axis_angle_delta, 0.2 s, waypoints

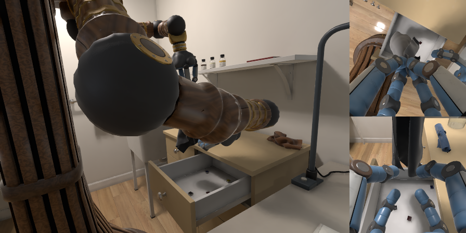R 447 -225 282, 0 92 -40, 71 -29 -65, 49, tips 0 -35 178, 34 0 178, 0 34 178, -34 0 178. L 456 -101 454, 14 0 -99, 93 -35 13, 0, tips 0 9 181, 12 -1 181, 2 -10 184, -12 2 182. Base. Camera 0 -781 494, 48 86 -18, 86 -50 -7

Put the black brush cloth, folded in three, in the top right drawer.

right position: -0.9 0.1 -0.1; rotation: 0.70 0.12 0.70 0.1; gripper: 5.2; thumb: 0.0 -0.1 0.0; index: 0.1 0.0 0.1; middle: 0.0 0.2 0.1; ring: -0.2 0.0 0.1
left position: 0.0 0.0 0.0; thumb: 0.0 -1.8 -1.1; index: -2.4 0.1 -1.5; middle: -0.2 2.8 -1.6; ring: 2.5 -0.2 -1.6
base: 0.0 0.0 0.0
